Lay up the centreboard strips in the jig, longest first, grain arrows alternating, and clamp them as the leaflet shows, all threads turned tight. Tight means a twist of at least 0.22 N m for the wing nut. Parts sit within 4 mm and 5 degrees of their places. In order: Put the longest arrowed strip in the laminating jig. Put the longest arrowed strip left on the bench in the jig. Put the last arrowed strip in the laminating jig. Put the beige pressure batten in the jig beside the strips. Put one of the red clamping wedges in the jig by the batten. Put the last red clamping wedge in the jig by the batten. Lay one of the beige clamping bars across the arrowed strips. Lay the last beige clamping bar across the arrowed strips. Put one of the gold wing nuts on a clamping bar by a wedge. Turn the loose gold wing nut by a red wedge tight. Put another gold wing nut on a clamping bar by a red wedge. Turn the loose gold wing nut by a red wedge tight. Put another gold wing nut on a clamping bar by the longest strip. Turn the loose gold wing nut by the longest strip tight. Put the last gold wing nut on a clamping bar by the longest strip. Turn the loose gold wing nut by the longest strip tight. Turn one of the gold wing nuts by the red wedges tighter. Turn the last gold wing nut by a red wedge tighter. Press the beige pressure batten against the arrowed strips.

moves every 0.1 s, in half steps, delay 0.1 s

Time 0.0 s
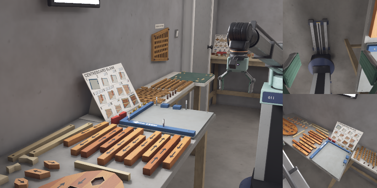C515 R588571537500600500410500543096e602521556

hold
B502500500
B508500500
B516500500
B525500500
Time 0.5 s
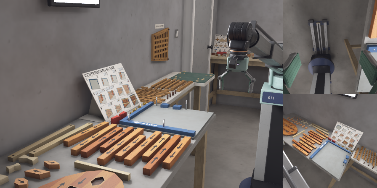C515 R586571534500600500410500543096e601521553

B533500501
B540500501
B546500500
B552500500
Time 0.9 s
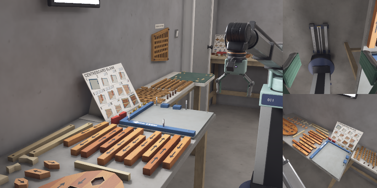C515 R580571519500600500410500543096e594521538

B557500501
B562500501
B566500501
B569500501
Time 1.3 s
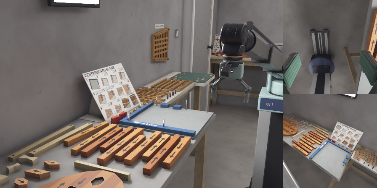C515 R569571495500600500409500542096e583521514

B570500501
B571500500
B572500500
B571499501
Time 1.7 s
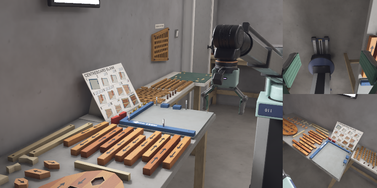C515 R556571467500600500409500542096e570521486

B569499501
B566500501
B562500501
B558500501
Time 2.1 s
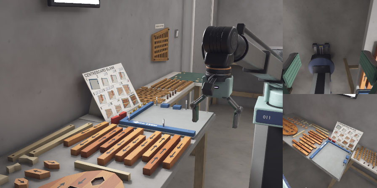C515 R544571440500600500409500542096e558521460

B553500500
B547499500
B540499501
B532500501
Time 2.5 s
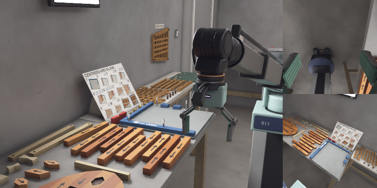C515 R535571421500600500409500542096e550521441

B525500500
B515500500
hold
hold
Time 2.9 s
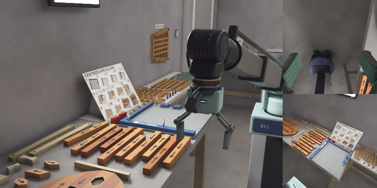C515 R532571414500600500409500542096e547521434

hold
hold
hold
hold
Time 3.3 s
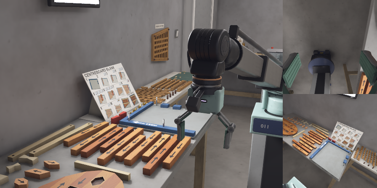C515 R533571415500600500409500542096e547521434

R492508519500500500460
R483516543500500500460
R470530579500500500460
R462540605
R454548624500500500460
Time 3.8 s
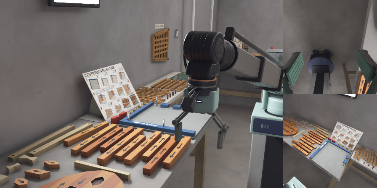C515 R529574423500600500409500542068e544525444

R449550636500500500478
R447550639
R447552639
R448552638
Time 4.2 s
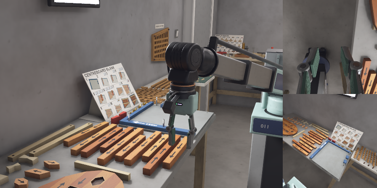C515 R521583446500600500409500542036e537533466

R448554638
R450552639
R448552641
R447552639
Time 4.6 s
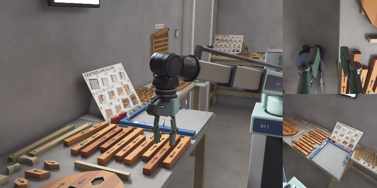C515 R512592469500600500409500542036e530541488

R447552639
R447552639
R448552641
R450554639
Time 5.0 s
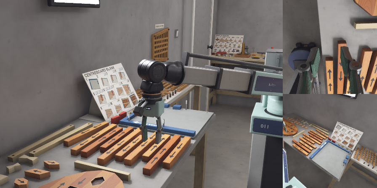C515 R502601493500600499409500542036e523549509

R448552638502502501500
R448552638
R447552639
R448552641
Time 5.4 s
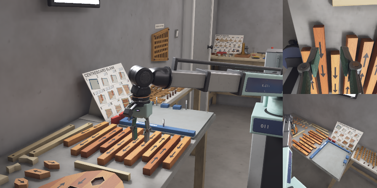C515 R494610517500600500409500542036e515557529

R447552639
R447552639
R448552638
R449552636
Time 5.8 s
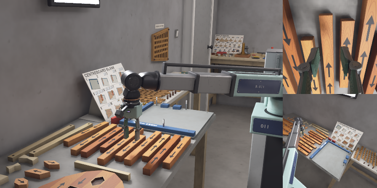C515 R484619541500600500409500543036e507565550

R453548629
R462538605
R471528577
R483516543
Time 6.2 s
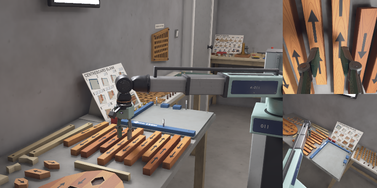C515 R477627561500600500409500543036e501571566

hold
hold
hold
R503516500
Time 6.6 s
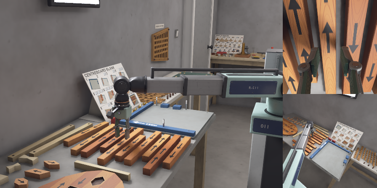C515 R475628565500600500410500543036e500572568

R504532501
R506542499
R503542500
R500528500
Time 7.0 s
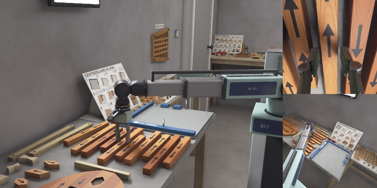C515 R476634565500600500410500543036e501577568

hold
R500504500
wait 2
R500500500500500500483
hold
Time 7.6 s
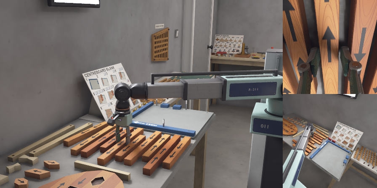C515 R476636565500600500410500543036e501579568

hold
hold
hold
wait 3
R500476500
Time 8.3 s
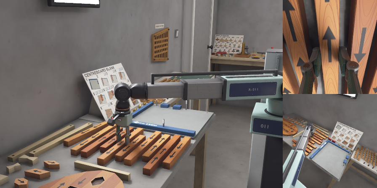C515 R476636565500600500410500543029e501579568

R503450503500504500500
R515412517500514500500
R528388535500528500500
R546388558500544500500
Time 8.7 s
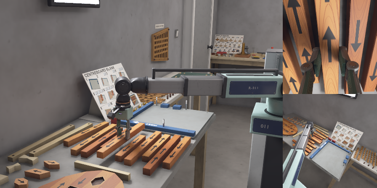C515 R478624567500600500413500549029e503568570

R561404575500556500500
R569432584500564500500
R572452586500566500500
R572468586498568499500
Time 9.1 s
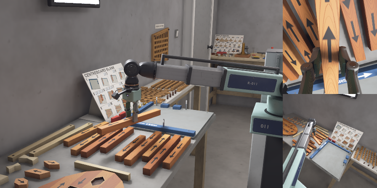C515 R488610581500600500435500576029e513557582

R570478585500568500500
R570484585501568498500
R572490586501568498500
R571496588501568498500
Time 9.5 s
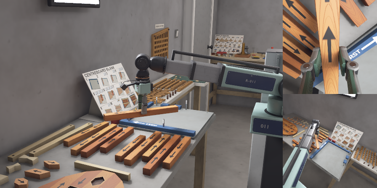C515 R500607595500600500470500596029e525554594

R571498588500568500500
R571500588500566500500
R572504586500566500500
R570526585500566500500
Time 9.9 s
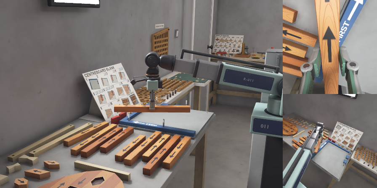C515 R512607610500600500510500599029e537555607

R565556578501562498500
R551592561501548498500
R533616542501532498500
R516610521
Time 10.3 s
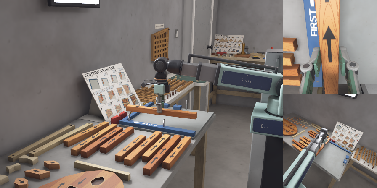C515 R522621622500600500540500592029e546566616

R507588508
R499552502
R493526499
hold
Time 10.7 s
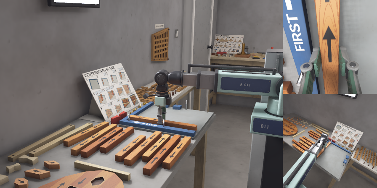C515 R522633623500600500542500591029e546576617

hold
hold
hold
R500500500500502500510
R500500500500502500506
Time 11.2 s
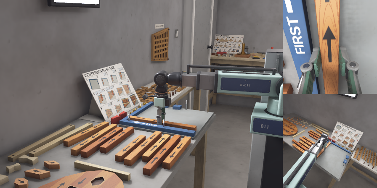C515 R521633623500600500542500591030e546576617

hold
hold
R500494500
R500482500
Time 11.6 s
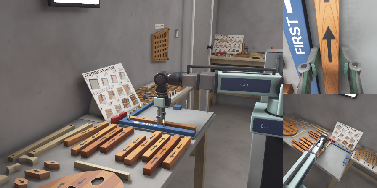C515 R521633623500600500543500590036e546576617

R500476500
R500478500
hold
hold
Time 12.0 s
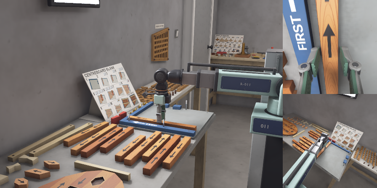C515 R521629623500600500543500590036e546573617

R500498500
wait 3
R500476497500498500497
R499452489500492500500
R499428463500478500500
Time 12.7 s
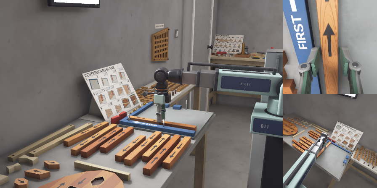C515 R521627622500600500542500591035e546570616

R498420429500460500500
R498440388500438500500
R498466359500420500500
R497488341500408500500
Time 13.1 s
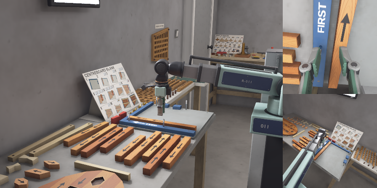C515 R521615610500600500518500598033e546561603

R498498334498404499500
R496502333498404499500
R496506333498406499500
R498512334497406500500
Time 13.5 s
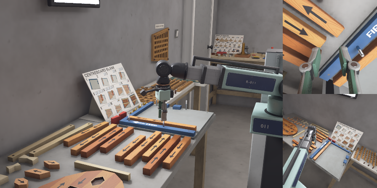C515 R521615582500600501464499593033e545561580

R498520337497406500500
R498534347497412500500
R496548361499420502500
R498558398500442500500
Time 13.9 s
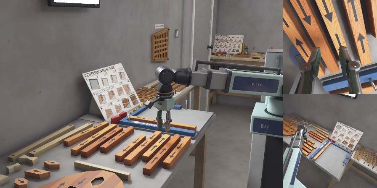C515 R520619555500600501421500561033e544565558

R497556436498464499500
R500540472498484499500
hold
hold
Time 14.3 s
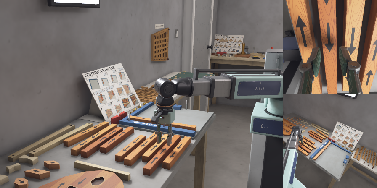C515 R520627544500600501410500543033e544571551

R500502500
hold
hold
R500518500
R500534500
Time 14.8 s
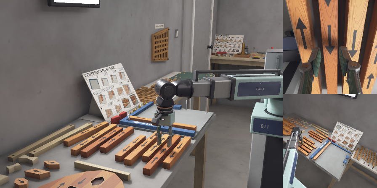C515 R520628544500600500410500543033e544572551

R500546500
R500546500
R500530500
R500516500
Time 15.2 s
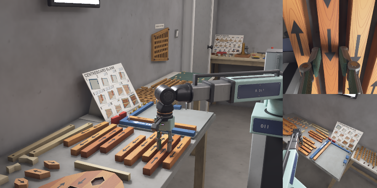C515 R520635544500600500410500543033e544578551

hold
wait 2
R500500500500500500486
hold
hold
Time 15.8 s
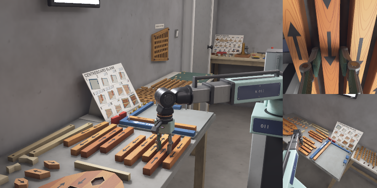C515 R520636544500600500410500543032e544579551

hold
hold
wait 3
R499478502
R499452507500502500500
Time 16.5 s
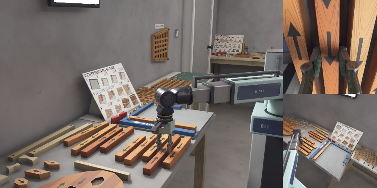C515 R520635544500600500410500543029e544578551

R501418527500512500500
R504400552500526500500
R506402585500542500500
R507418609500554500500
